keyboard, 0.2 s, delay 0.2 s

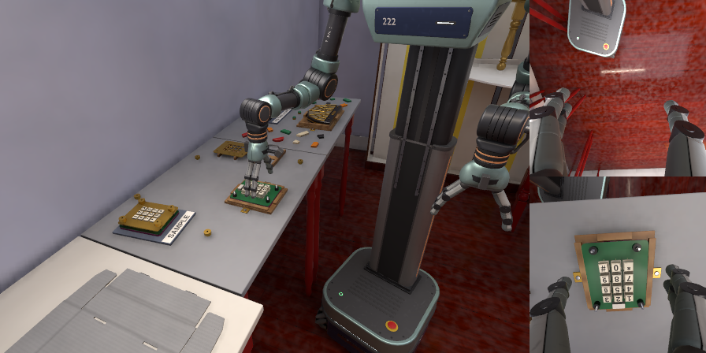R -45 550 862, 0 100 -1, -43 -1 -90, 126, tips 0 -75 146, 12 74 147, -12 74 147. L 462 506 592, 0 100 0, 86 0 -52, 126, tips 0 75 145, 12 -74 147, -12 -74 147. Base. Camera 621, -3 53 85, 100 6 0

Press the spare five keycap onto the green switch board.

R> a14 r7 s11 k5 j2
